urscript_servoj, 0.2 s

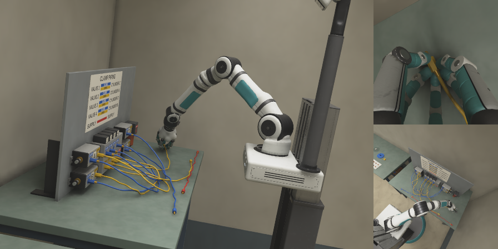R joints 35 48 91 -60 24 -90, 580 -469 27, 16 -54 -83, -24 79 -56, 18, tips 0 -26 146, 13 -4 147, 8 9 147, -7 9 146, -13 -4 147. Torso joints 702. Base. Camera 285 1620 565, 9 -98 -19, -98 -12 15
servoj([0.6090, 0.8362, 1.5920, -1.0391, 0.4172, -1.5640])
rq_move(226)
set_thumb([0.000, -0.026, 0.146])
set_index([0.013, -0.004, 0.147])
set_middle([0.008, 0.009, 0.147])
set_ring([-0.007, 0.009, 0.146])
set_little([-0.013, -0.004, 0.147])
set_torso([0.702])
set_base([0.000, 0.000, 0.0000])

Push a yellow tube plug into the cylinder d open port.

servoj([0.5911, 0.8303, 1.6346, -1.2975, 0.4234, -1.2989])
rq_move(255)
set_thumb([0.000, -0.017, 0.141])
set_index([-0.006, 0.002, 0.135])
set_middle([-0.004, -0.005, 0.135])
set_ring([0.003, -0.005, 0.135])
set_little([0.007, 0.002, 0.135])
set_base([0.000, 0.000, 0.0001])
